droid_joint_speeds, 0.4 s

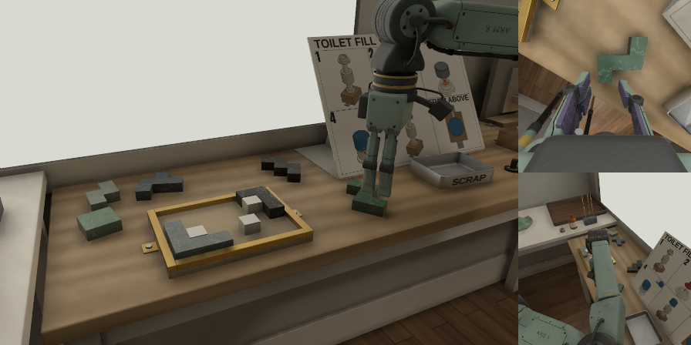R joints 54 99 -75 128 -73 96 -142, 578 75 67, 0 0 -100, 62 -78 0, 45. Torso joints 542. Base. Camera 94 480 344, 85 -33 -41, -36 -93 0

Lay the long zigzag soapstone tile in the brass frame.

[0.01, -0.10, -0.19, 0.06, -0.19, -0.09, -0.03, 0.62, 0.000, 0.000, 0.000, 0.000]
